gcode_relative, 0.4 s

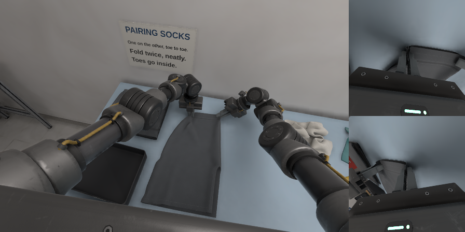R 645 -155 826, -2 61 -79, 2 -79 -61, 5. L 639 -8 819, 0 -9 -100, -5 -99 9, 6. Base. Head 8 54. Camera 122 10 1503, 58 8 -81, 14 -99 0

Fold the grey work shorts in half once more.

T1 G91 G1 X-7.6 Y1.3 Z9.5 A-2.6 B-6.0 C-2.5 S1.1
T2 G91 G1 X-6.6 Y0.7 Z9.1 A-3.1 B-2.6 C2.7 S4.2
